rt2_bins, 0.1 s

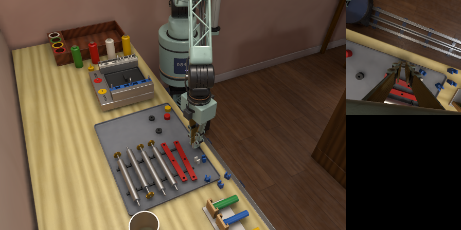R 877 -56 42, 0 0 -100, 86 52 0, 13. Base. Camera 1701 -249 980, -73 8 -68, 11 99 0

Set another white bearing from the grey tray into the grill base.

0 128 128 131 128 128 128 254 128 128 128
